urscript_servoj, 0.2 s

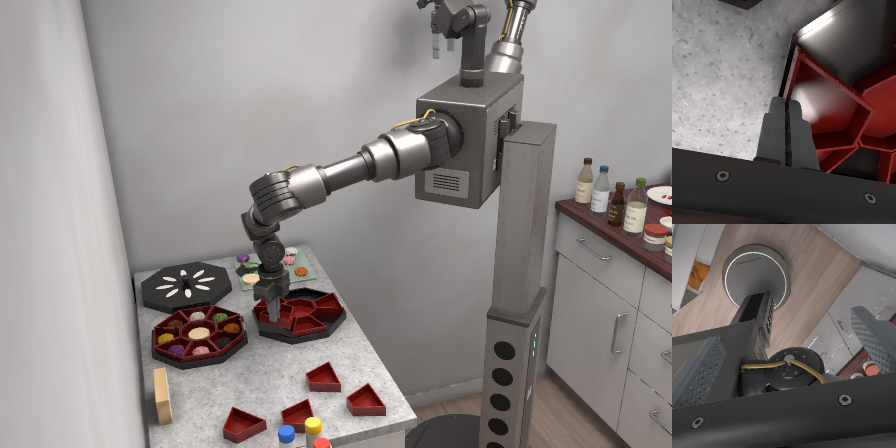R joints 8 144 55 128 -75 77 167, 230 -273 1538, 0 0 -100, 0 -100 0, 110. L joints 78 54 -117 98 -54 -12 -47, 436 417 936, 0 0 -100, 2 -100 0, 2. Torso joints 939. Base. Camera -501 1705 1936, 45 -79 -42, -88 -48 -3
servoj([0.1476, 2.5214, 0.9575, 2.2329, -1.3114, 1.3455, 2.9065]) # right
rq_move(0) # right
servoj([1.3615, 0.9455, -2.0433, 1.7142, -0.9501, -0.2093, -0.8200]) # left
rq_move(251) # left
set_torso([0.939])
set_base([0.000, 0.000, 0.0000])

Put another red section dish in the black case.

servoj([1.3514, 0.9421, -2.0432, 1.7051, -0.9412, -0.2107, -0.8217]) # left
rq_move(255) # left
set_base([0.000, 0.000, -0.0005])
